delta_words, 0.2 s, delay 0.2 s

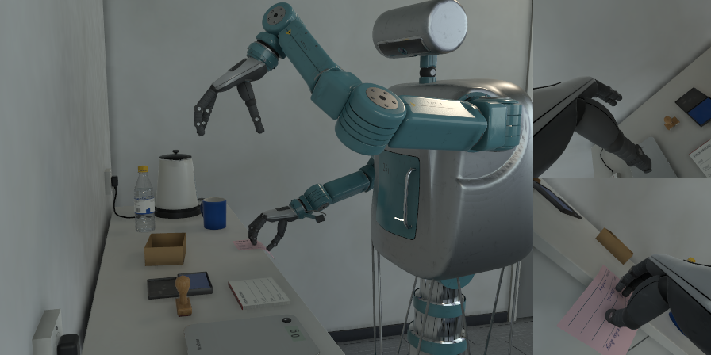R -14 451 1501, -43 89 -13, -87 -45 -21, 34, tips 15 22 124, 21 71 125, 4 72 125. L -71 72 1022, 0 100 0, 97 0 24, 96, tips 15 12 123, 21 -106 124, 4 -106 125. Camera 454, 0 16 99, 100 0 0

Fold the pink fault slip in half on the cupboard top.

R down 8 away 1 tipnear 4 tipleft 15t500500500i500500500m500500500 L right 0
